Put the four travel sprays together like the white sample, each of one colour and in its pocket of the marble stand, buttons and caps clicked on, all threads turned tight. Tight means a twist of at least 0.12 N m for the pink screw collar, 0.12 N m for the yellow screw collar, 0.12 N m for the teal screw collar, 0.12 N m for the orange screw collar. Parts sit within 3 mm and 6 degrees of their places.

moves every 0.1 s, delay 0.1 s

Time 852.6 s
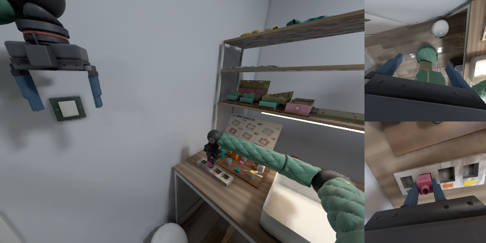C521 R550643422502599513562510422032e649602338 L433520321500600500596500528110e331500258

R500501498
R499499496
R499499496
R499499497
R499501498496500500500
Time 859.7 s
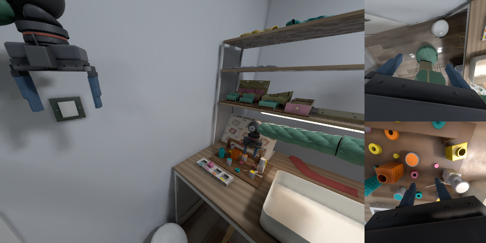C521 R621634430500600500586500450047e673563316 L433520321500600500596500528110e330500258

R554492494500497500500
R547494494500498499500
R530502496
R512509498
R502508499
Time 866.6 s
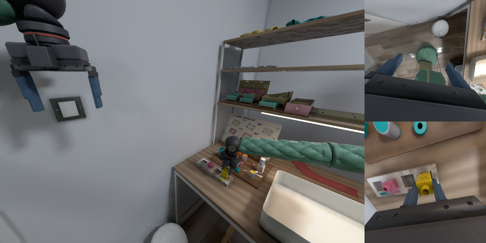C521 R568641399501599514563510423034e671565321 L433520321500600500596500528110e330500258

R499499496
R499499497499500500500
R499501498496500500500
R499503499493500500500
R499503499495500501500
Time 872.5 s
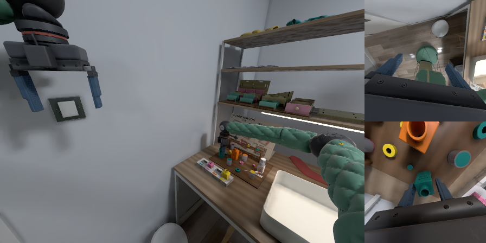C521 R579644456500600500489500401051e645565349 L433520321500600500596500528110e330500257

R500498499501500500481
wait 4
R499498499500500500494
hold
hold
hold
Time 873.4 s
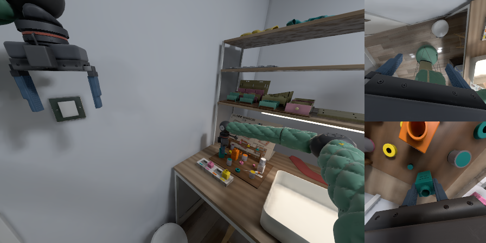C521 R579644456500600500490500401037e645565349 L433520321500600500596500528110e330500257

hold
hold
R499498499
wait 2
R494488496500497499500
R486478491501493498500
R470477481503483498500
R456483471503474497500e495495505
R447488466504470497500e490494508
R444490465505469497500e488495510
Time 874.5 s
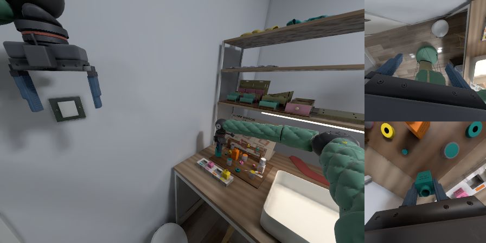C521 R568637449503600504513503401037e645563349 L433520321500600500596500528110e330500257

R447493467505470498500e488500510
R451494470504472499500e488501510
R465502478503480499500e489502509
R480509487502489500500
R492508494
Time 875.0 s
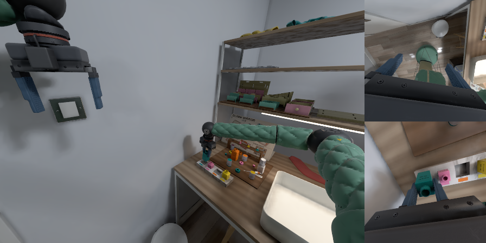C521 R542635434502599514560510420037e643561352 L433521321500600500596500528110e331500258

R498503498500499500500
R499499499
hold
hold
hold
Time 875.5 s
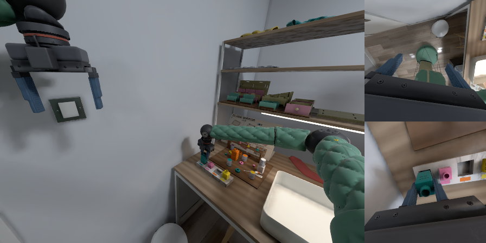C521 R540638432502599514563510423037e642562352 L433521321500600500596500528110e330500257

R500499500499500500500
R501500502
R501501501
R500502499
R499501497
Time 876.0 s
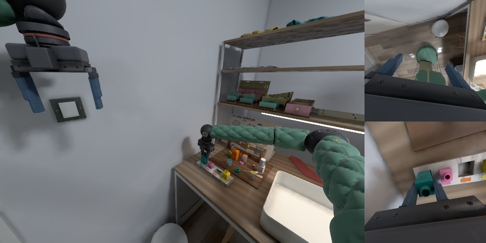C521 R541639433502599513563509423037e641563352 L433521321500600500596500528110e330500257

R499499496
R499498496
R499498497499500500500
R499501499496500500500
R500503501494500501500
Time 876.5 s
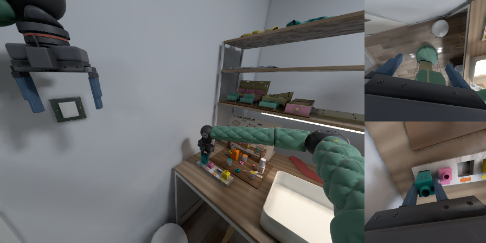C521 R541639432502599513563509423037e642563352 L433521321500600500596500528110e330500257

R499502500495500501500
hold
hold
hold
R500502500496500501500
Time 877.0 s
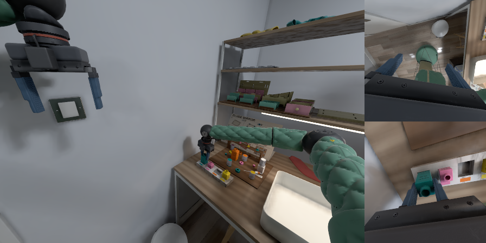C521 R541641433501600507563505422037e640564353 L433521321500600500596500528110e330500257

R500505503492500501500
R500509503494500500500
R500509501498500500500
R500505499
hold
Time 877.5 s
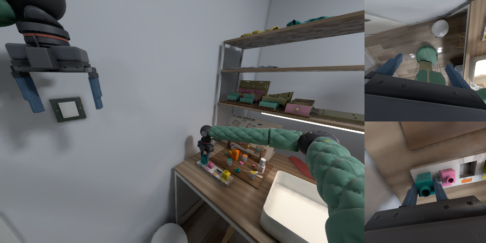C521 R541645434500600499563499422037e638566355 L433521321500600500596500528110e331500257

hold
hold
R499499499500500500510
R499499499500500500508
hold
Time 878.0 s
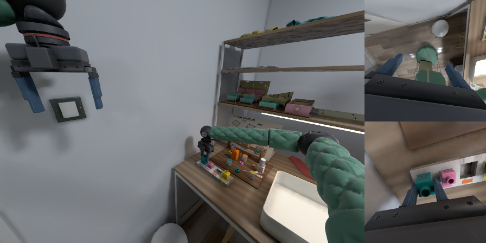C521 R541645434500600499563500422037e638566355 L433521321500600500596500528110e330500258

hold
hold
hold
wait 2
R509496507e495498504
R520492514
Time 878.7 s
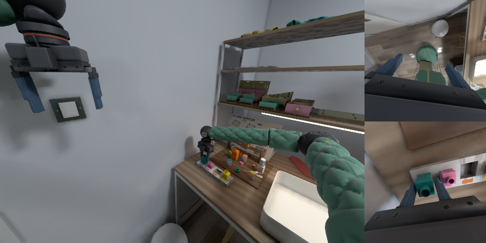C521 R541645434500600499563500422045e638566355 L433521321500600500596500528110e330500257

R533482516
R542475513500499500500
R551474512e516494487
R554479510500498499508e516493486
R558481510e516496486
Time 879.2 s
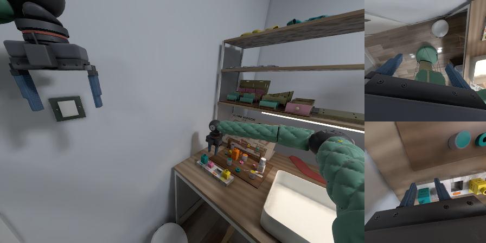C521 R559636442499600499563500423045e645562350 L434520321500600500596500528110e331500257

R558483509501499500500e516500486
R558482510501499500500e515497485
R557484509
R553486508500498499500
R547490508
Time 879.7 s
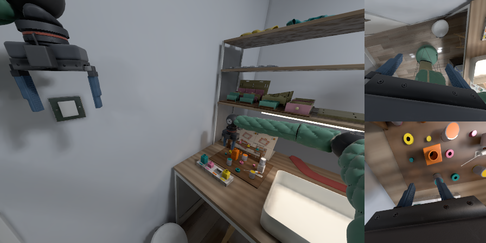C521 R590627448500600500565500424053e655560340 L433520321500600500596500528110e330500257

R528502504
R510511501
R500510499
R498504499501500500500
hold
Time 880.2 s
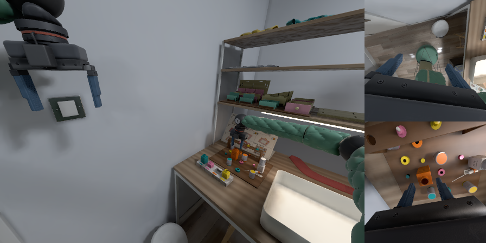C521 R603629450500600499566499425053e658561336 L433520321500600500596500528110e330500257

R500498498
hold
hold
R499506499e493501508
R499513499e493502508
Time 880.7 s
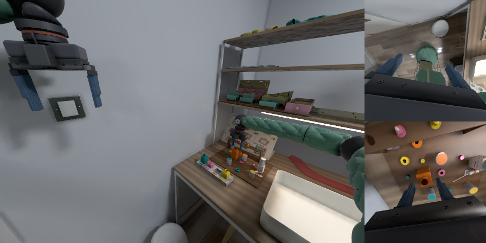C521 R603630450500600500566500425053e659561336 L433520321500600500596500528110e330500257

R499517499
R499517499
R500516499
R500513499
R500507499
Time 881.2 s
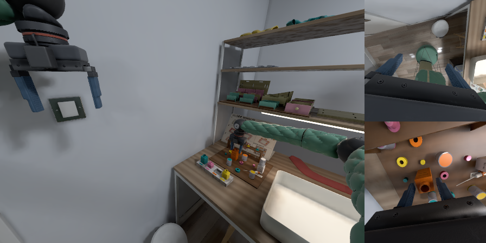C521 R603639450500600500566500425053e658564337 L433520321500600500596500528110e330500257

hold
hold
R499498498500500500482
hold
hold
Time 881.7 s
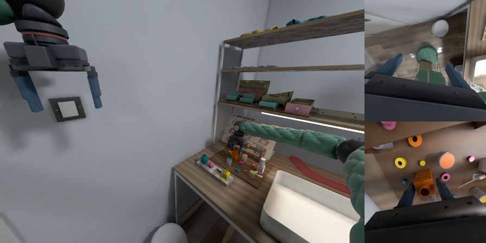C521 R603642450500600500566500425052e658565337 L433520321500600500596500528110e330500257

hold
hold
R500497499500500500494
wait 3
R499485498500499500500
R498471496500498500500
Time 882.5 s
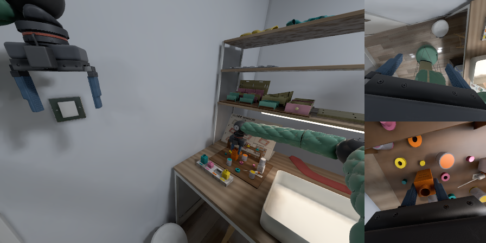C521 R603642450500600500566500425040e658565337 L433520321500600500596500528110e330500257

R495460486501491500500
R491456474502482500500e510489488
R487469462503473500500e515493482
R483486454503467500500e517498478
R478499453502464501500
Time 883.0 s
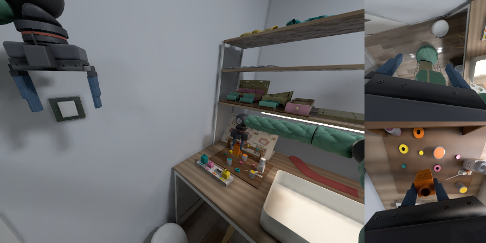C521 R600625441500600503583502444040e664560329 L433520321500600500596500528110e330500257

R474504457502464502500
R468507462502464502500
R462506468502465503500
R456505474501464503500
R452506479501464503500e488501517
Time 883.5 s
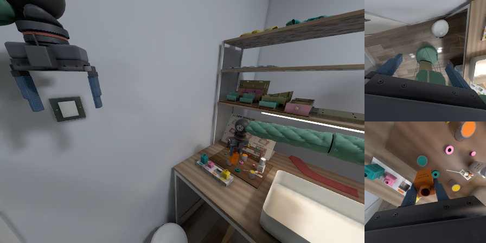C521 R585627420494600506600506507040e671562320 L433520321500600500596500528110e330500258

R451507482501466503500e485499521
R455507485501470503500e484500522
R469510490501479502500
R482512494500488502500
R494509496500496501500
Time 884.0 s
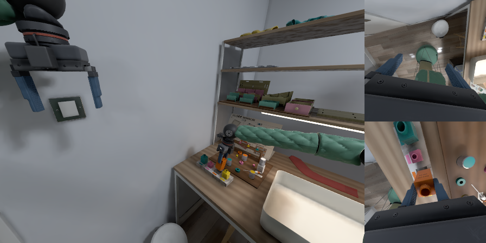C521 R563632411487599502580509560040e666562328 L433520321500600500596500528110e330500258

R498504498
hold
R499498499500500500500
hold
hold
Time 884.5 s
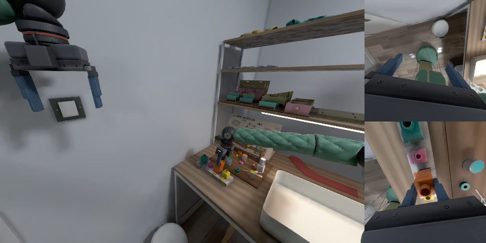C521 R561635411486599502577510563040e665563329 L433520321500600500596500528110e330500258

R499501499
R498503499
R500503498
R502500498
hold
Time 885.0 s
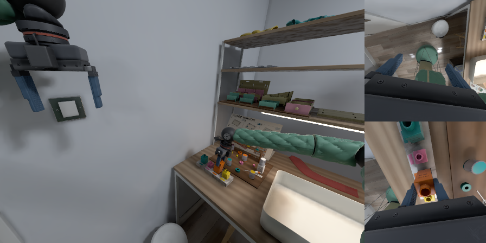C521 R561636410486599501577510563040e665564329 L433520321500600500596500528110e330500258

R501498499500500499500
R499501499500500496500
R497503499499500493500
R497502499499500494500
hold
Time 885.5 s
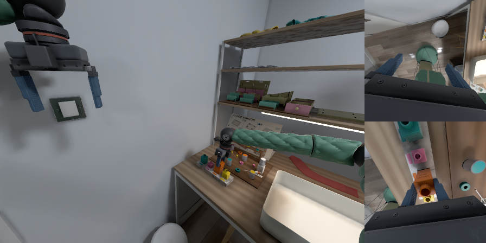C521 R561637411491600501578507563040e663563331 L433520321500600500596500528110e330500258

hold
hold
R498501499500500495500
R495505499499500492500
R495508499499499494500
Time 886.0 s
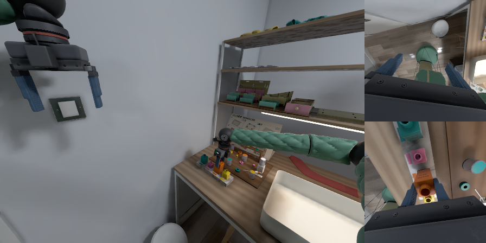C521 R560638411494600501578504563040e662563333 L433520321500600500596500528110e330500258

R497508499500499497500
R499504499500500499500
hold
hold
hold
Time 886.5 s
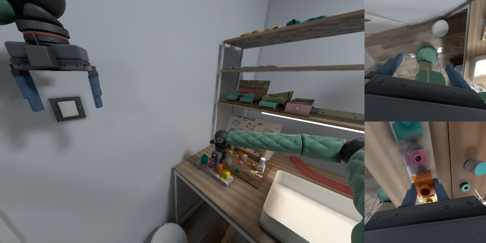C521 R559642411500600500578500563040e659564336 L433520321500600500596500528110e330500258

R499499499500500500510
R499499499500500500508
hold
hold
hold
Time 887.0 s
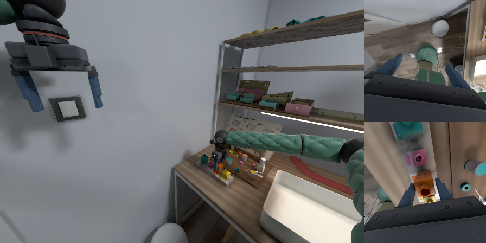C521 R559642411500600500578500563048e659564336 L433520321500600500596500528110e330500258

hold
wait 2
R499486499
R500473500501501500500e498492501
R506463506502504501500e502490498
R514460514503509502500e504490495
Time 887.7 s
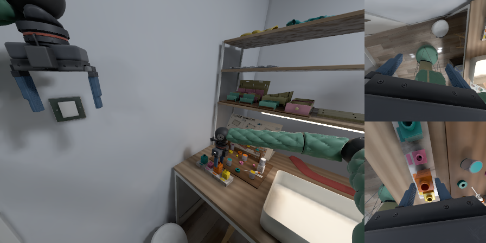C521 R559635411500600501578500562048e659563335 L433520321500600500596500528110e330501257

R526467526506517504500
R535478536508523505475
R540486541509526504500
R542489543511527503500
R542490543512527502500e502498497
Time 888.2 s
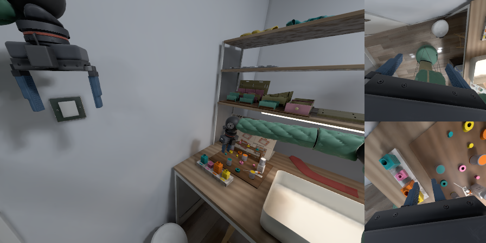C521 R576622429496599514596500529024e665560329 L433520321500600500596500528110e330500258

R542490542511526501500
R543489542512527500500
R544490542512527499500
R545490542512527497500
R544490540511526496500e487498517
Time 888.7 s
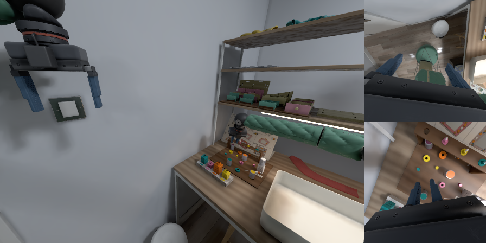C521 R599618452507594534598500480023e666560327 L433520321500600500596500528110e330500258

R541492538510524496500e485497519
R535494532508521496500e484500520
R526500524506515496500e485502518
R518504517504509497500e488502514
R512509512503505498500e489505513
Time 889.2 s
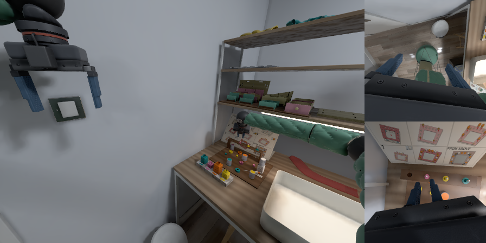C521 R618617469526588540584500446023e661559333 L433520321500600500596500528110e330500257

R509511510502503499500e489506513
R506512508e490504511
R504510506
R502506503
R500502500
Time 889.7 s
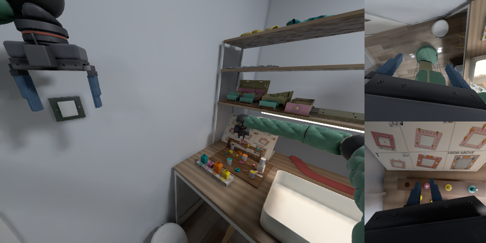C521 R622623474528587541582500443023e658560336 L433520321500600500596500528110e330500257

hold
hold
R499505499
R498513499
R499516499
R499513499
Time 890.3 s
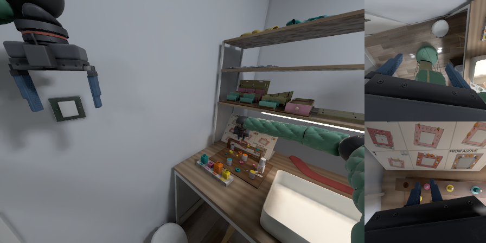C521 R622627475528587541582500443023e658562337 L433520321500600500596500528110e330500257

R500507499
hold
hold
R499497498500500500483
hold
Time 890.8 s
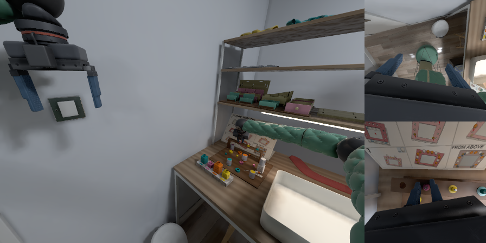C521 R622631475528587541582500443023e658563337 L433520321500600500596500528110e330500257

hold
hold
hold
R499498499500500500496
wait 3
R500486499
R500472499
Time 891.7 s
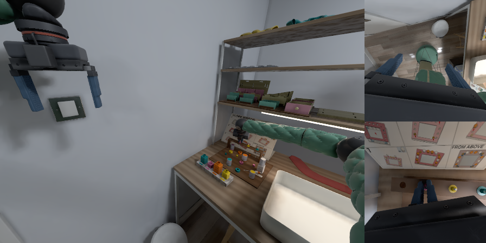C521 R622631475528587541582500443009e658563337 L433520321500600500596500528110e330500257

R499456498
R495450495e497487503
R480462483e498488502
R464482471499499500500e501494498
R455497466e499500501
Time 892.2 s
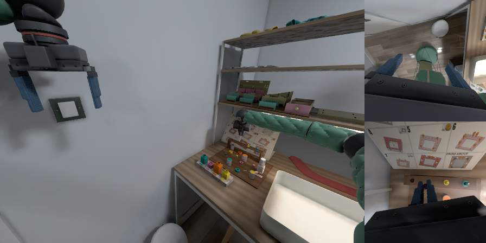C521 R617612470528587541582500443009e659557335 L433520321500600500596500528110e330500257

R451500466
R451504466
R449504466500501500500
R449503466e489499512
R450504467500501500500
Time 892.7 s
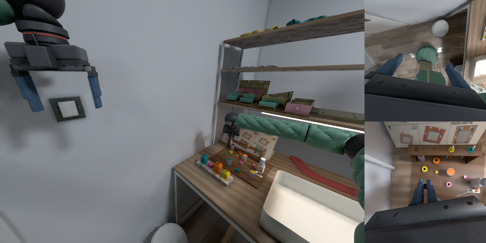C521 R591614453528587541582500443009e660558335 L433520321500600500596500528110e330500257

R450506466500502500500
R451507467
R450509465500502500500e481501520
R452509466e479500521
R454509466e481502519
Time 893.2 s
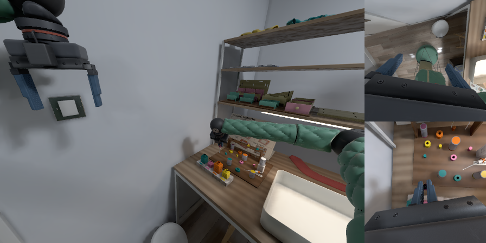C521 R565618435530587540580500441009e654558341 L433519321500600500596500528110e331500258

R461510469e481506518
R473512479500499500500e485506514
R486513489
R496510495
R499503498
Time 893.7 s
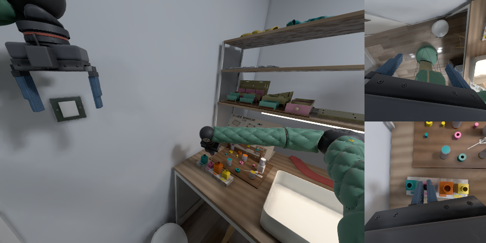C521 R551625424530586541581500441009e648560347 L433520321500600500596500528110e331500258

hold
hold
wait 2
R499499499
R499503499
R500508499
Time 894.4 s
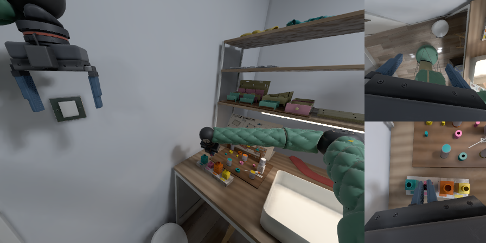C521 R551626424530587540581500441009e648561347 L433520321500600500596500528110e331500258

R500513499
R499516499
R499516499
R499514498
R499511498e496503504
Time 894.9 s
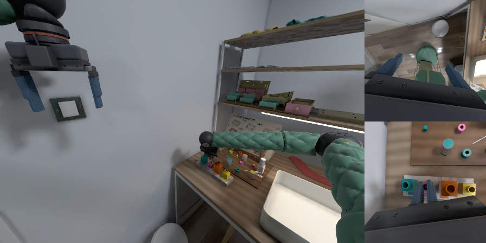C521 R551633424530587540581500441009e647564348 L433520321500600500596500528110e331500258

R500510498
R500505499
R499501499
hold
hold
